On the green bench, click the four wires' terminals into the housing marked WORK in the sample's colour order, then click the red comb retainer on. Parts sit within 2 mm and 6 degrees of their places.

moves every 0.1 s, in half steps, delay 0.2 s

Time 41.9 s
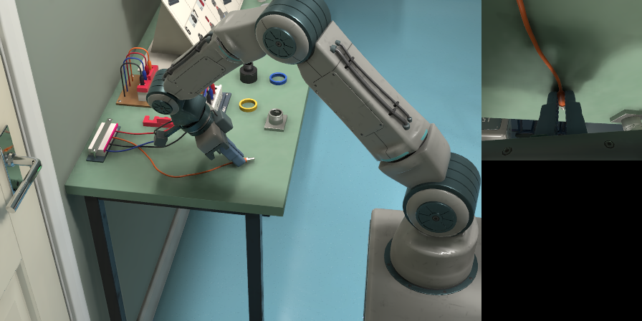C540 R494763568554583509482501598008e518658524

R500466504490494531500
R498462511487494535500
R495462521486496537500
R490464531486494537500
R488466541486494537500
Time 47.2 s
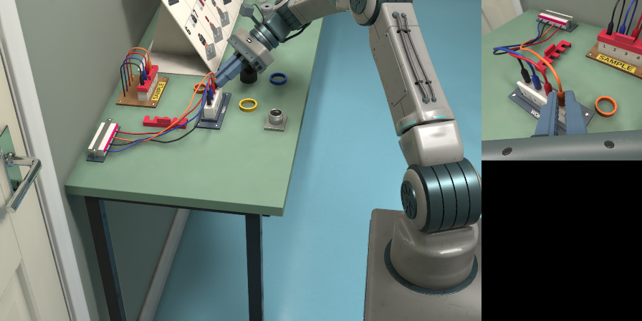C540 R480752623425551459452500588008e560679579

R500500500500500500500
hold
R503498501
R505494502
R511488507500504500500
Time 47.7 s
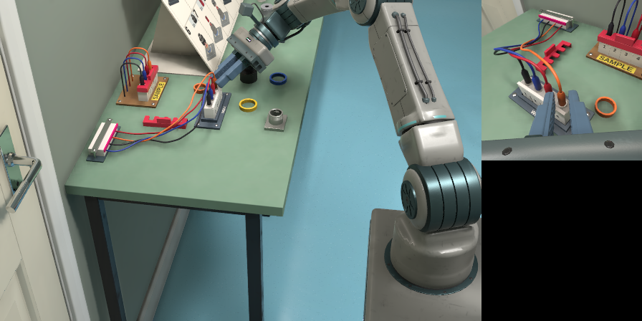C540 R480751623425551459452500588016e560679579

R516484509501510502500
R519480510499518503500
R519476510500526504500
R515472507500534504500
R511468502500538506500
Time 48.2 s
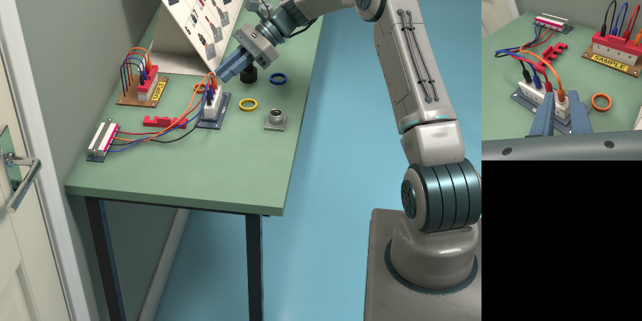C540 R484748625421550465460500591016e565673576

R505466496498538507509
R502462493498538505500
R498460490498540505500
R493460488500540504500
R489468487499540503507
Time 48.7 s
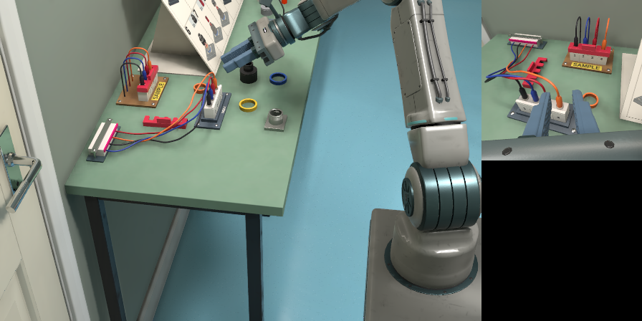C540 R486739625411546492491500600025e571659565

R481476488496538501500
R474484486493538498505e497468458
R465490485490536495500
R462494484488536492507
R458496484486534490500
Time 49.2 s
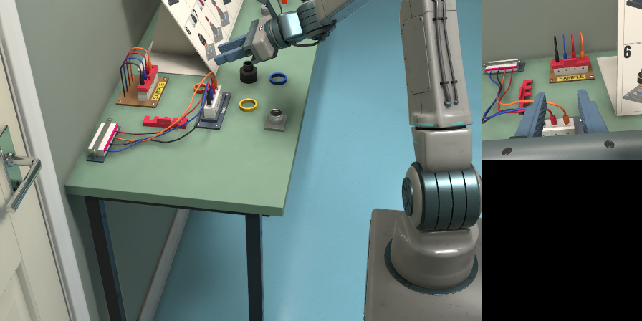C540 R481733621413545521525503597037e571649553

R458496484485534489506
R461496487484534487500
R461496487484536487506
R460496485483536489500
R460498485483534489509
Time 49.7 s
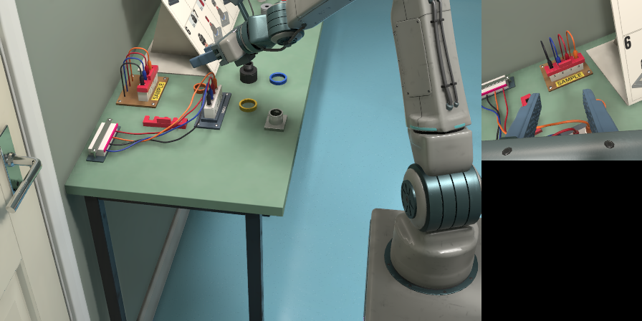C540 R471732618427557539553511584056e563646545

R461498487485534489500
R462500489485536489512
R458504486485536489500
R460506485484534487513
R462508489484534487500
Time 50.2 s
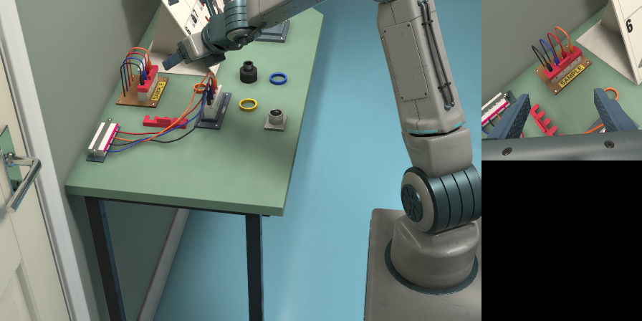C540 R461731614447569549577515562077e554647543

R463508486483534489511
R465510487483536489500
R470514488485536489505
R477520489485534489500
R485526493485534489500
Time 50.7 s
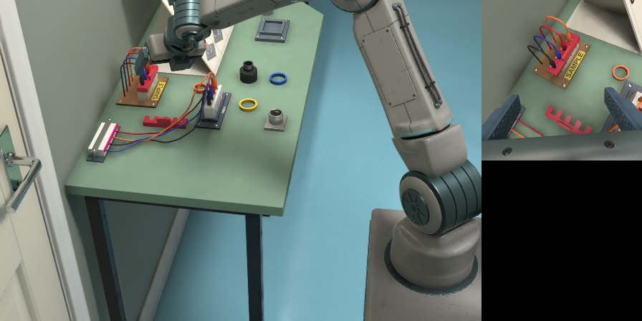C540 R452734611470581551593514533106e541654546

R494532496483534489500
R496538495483534489500
R498538494485534489500
R502540493487532488500
R504546492488526490500
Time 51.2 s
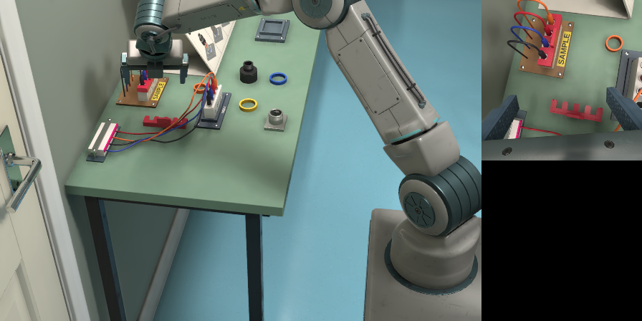C540 R449741609492589544600507503106e529664549

R505550490492518495500
R507550489495512498500
R507540489497506499500
R506530493
R505518496
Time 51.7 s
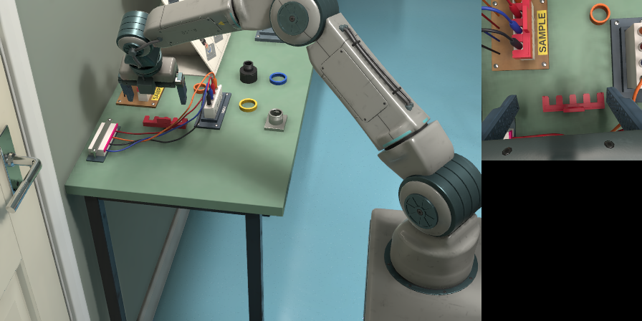C540 R450753606505593537599501484106e523671552

hold
hold
hold
R502502499
R503504497
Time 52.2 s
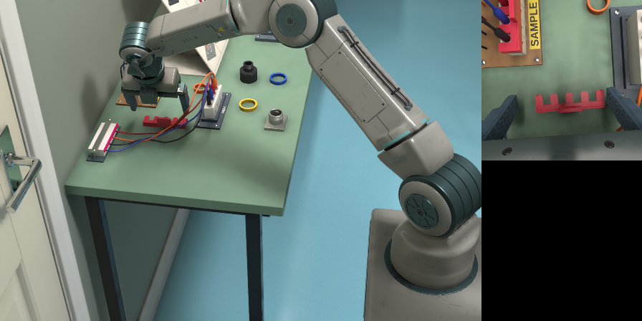C540 R450756606506593537599500484106e523671552

R507510497
R509514497
R509520497
R505522496
R503522497
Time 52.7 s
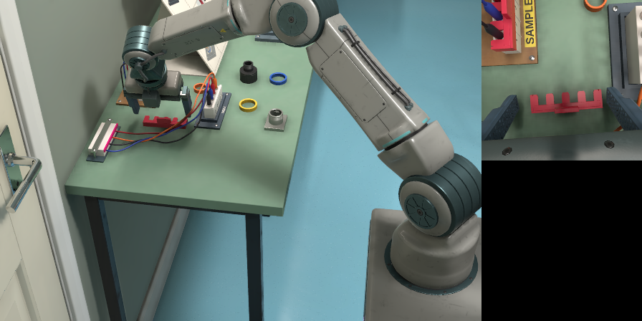C540 R452759605506593537599500484106e523670552

R502518499
R500512500
R500508500
hold
hold
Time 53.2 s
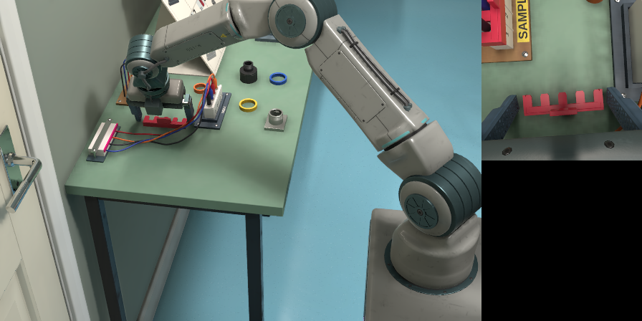C540 R452763605506593537599500484106e523672552

hold
R500500500499500498460
R500500500499500498460
R500500500500500500460
R500500500500500500490
R500500500500500500490
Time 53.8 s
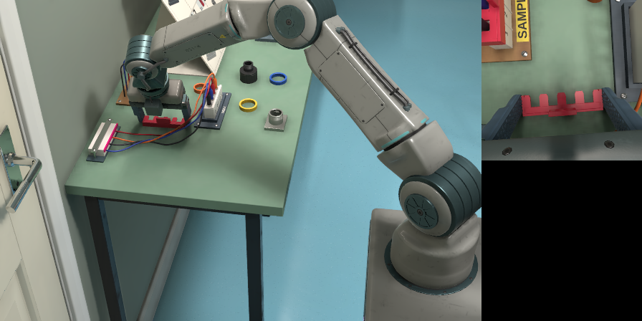C540 R452763605506593537599500484094e523672552

R500500500500500500490
hold
R500500500
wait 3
R498494501
R494488502
R491476505500496500500
R489466506500492500500
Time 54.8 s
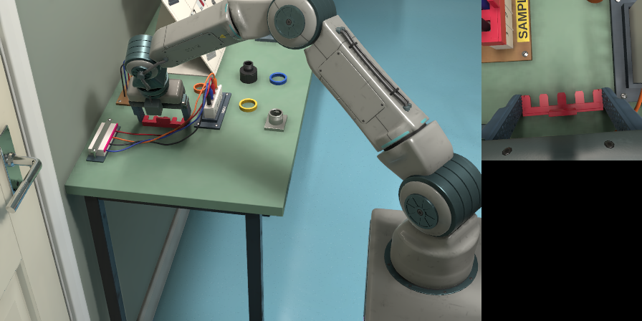C540 R452762605506593537599500484094e523672552

R490454508500486500500
R492448507500478500500
R499446509500470500500
R505448507500464500500
R509446507500462500500
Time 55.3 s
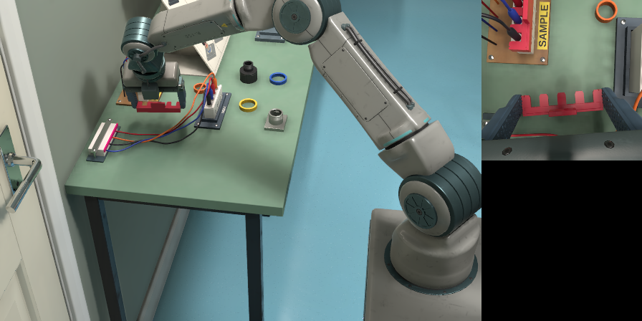C540 R450751607501593537600499500094e526668552

R515446505498462501500
R524450506498462501500
R534456506501460502500
R543468505500460500500
R550476503500460500500
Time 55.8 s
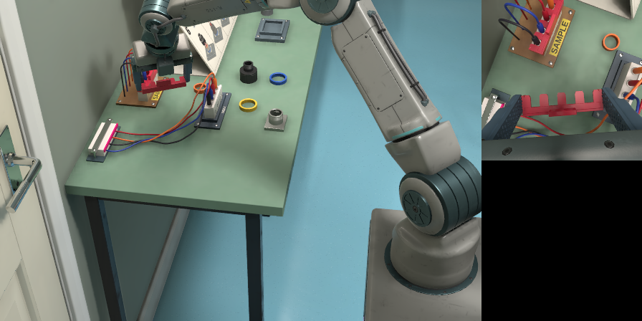C540 R455739608488593535594500533094e539660553

R556488501500462500500
R559492499500462500500
R561496498498462501500
R562498500498460501500
R564498500500460500500
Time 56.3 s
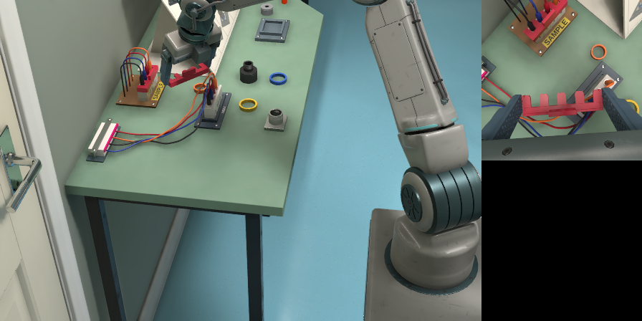C540 R469735609477593530578500562094e556652553

R561500498500460500500
R558504500499462498500
R551512505499462498500e569516530
R541520508500460500500e568532545
R535528513498460501500e561540550
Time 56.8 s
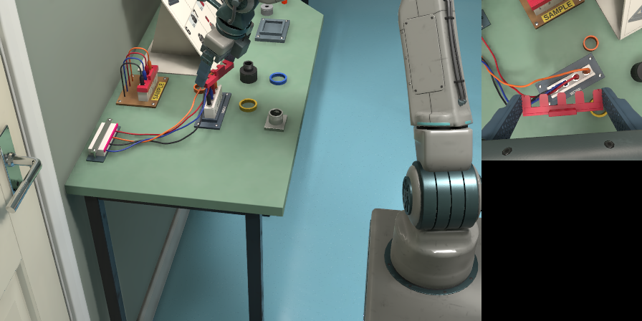C540 R483736609469593520553499585094e574651556

R525536514498464501500e543544548
R514542516500466500500
R501544515500474500500
R492540512500482500500
R481534507500490500500
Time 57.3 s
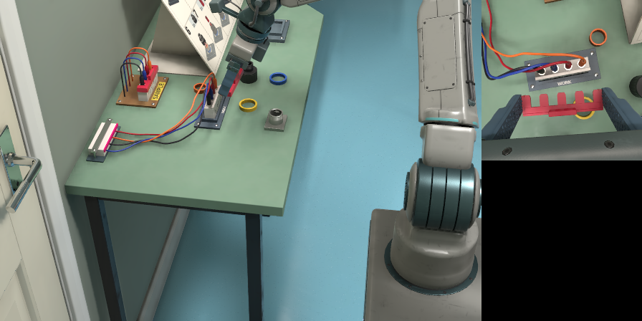C540 R489745612464593510525500597094e584662568

R479528506
R482520504
R488512502502500499500
R494504500
hold
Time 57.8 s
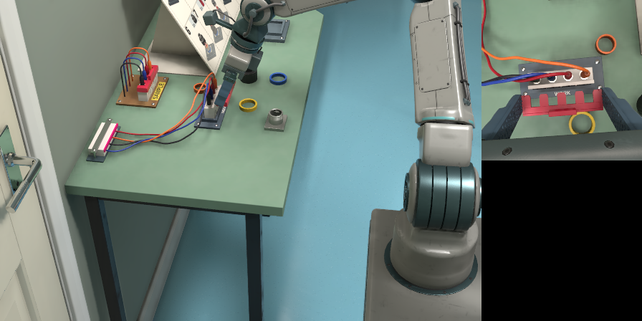C540 R485751614464593508520499598094e580667572

hold
R498500501
R494502502
R488502502500498500500
R484502504
R480502503
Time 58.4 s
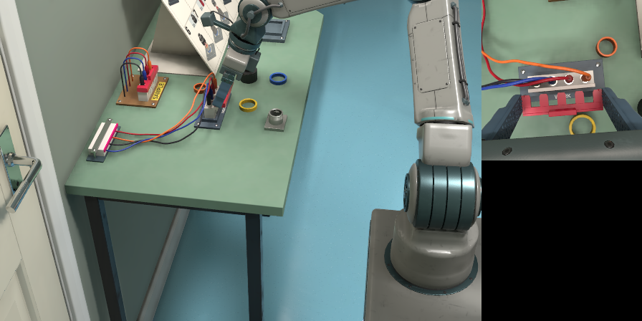C540 R484752614464593508520499598094e579667573

R480502503
R484504504
R488508502
R494512500
R496512501
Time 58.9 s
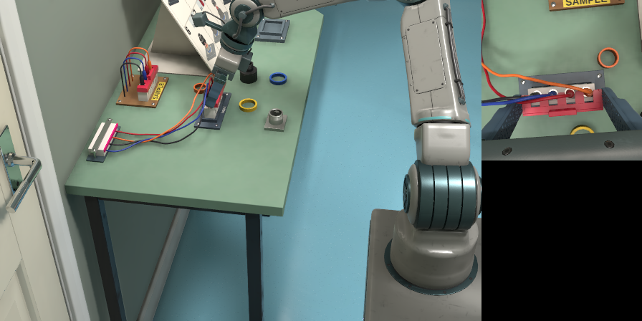C540 R479753615464593508519499598094e575669574

R498516501
R498520501
R500522500
R502530499
R502534499
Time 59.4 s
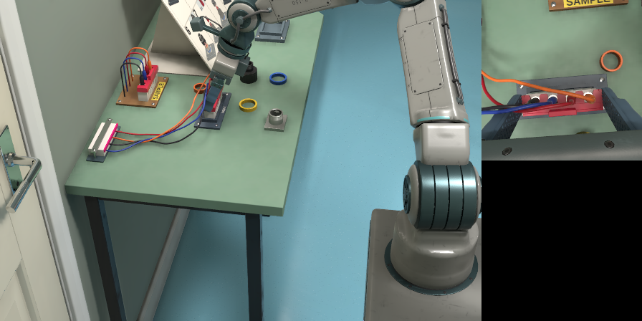C540 R478755615463593508519499598094e574671575

R502536499
R503538501
hold
hold
R503532501
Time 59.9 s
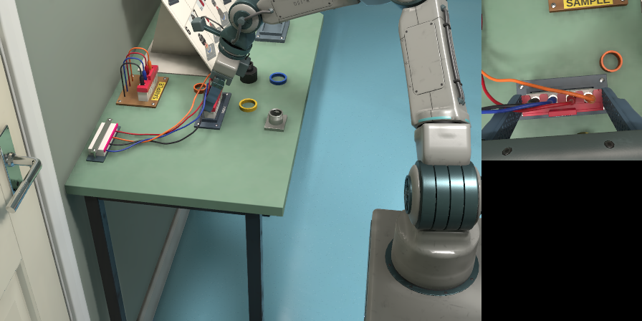C540 R478755615462592508519499598094e575671576

R503526501
R503518501
R502508499
R502502499
R500498500
hold
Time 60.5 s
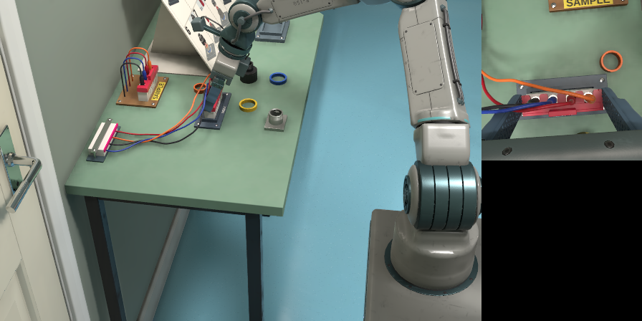C540 R478755615462592508519499598094e575671575

R500496500
hold
hold
R503496501499500496516
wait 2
R499500498
R501498497
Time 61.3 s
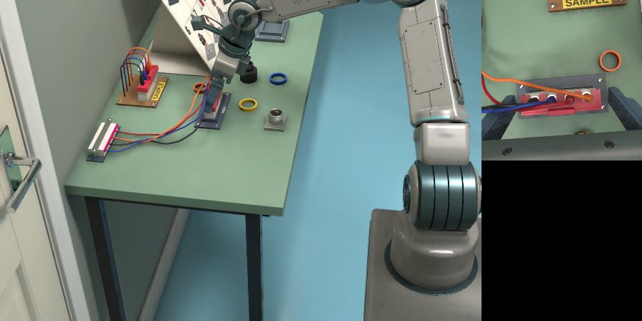C540 R479754615463593508519499598110e575670575

R506490498
R514476497
R522462496
R532446494
R538434492
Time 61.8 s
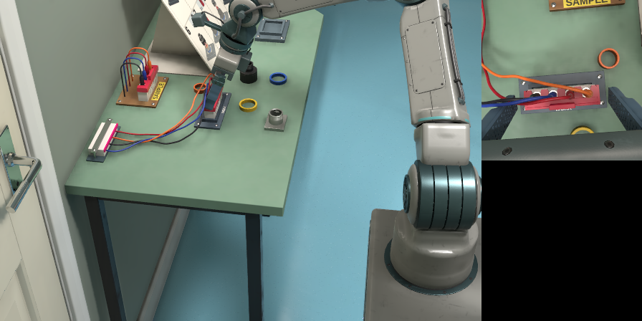C540 R481750615464593508519499598110e577668573

R537432490
R533440492
R528454494500500500500
R519468495
R512482498
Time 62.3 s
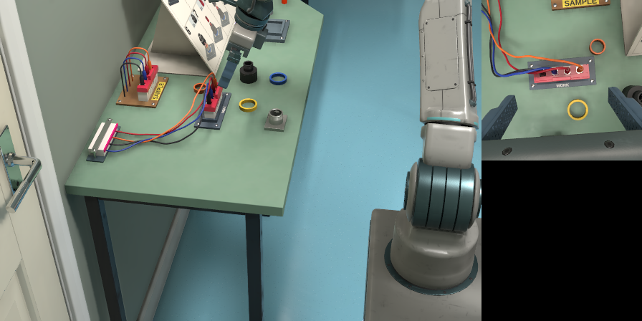C540 R489735613464593508519499598110e586661567

R504492499
hold
hold
hold
hold
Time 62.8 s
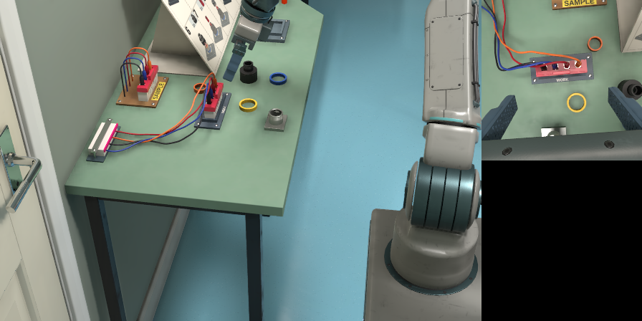C540 R491732612464593508519499598110e587660565

hold
hold
hold
hold
hold
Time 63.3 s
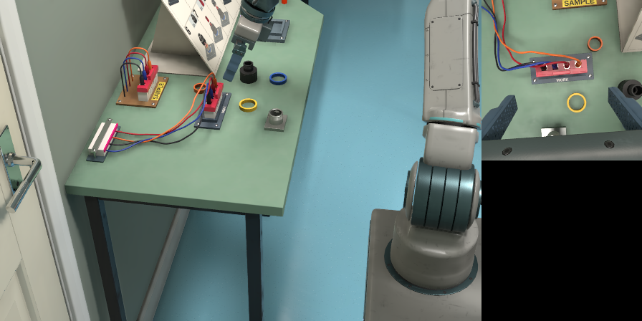C540 R491733612464593508519499598110e587660565

done
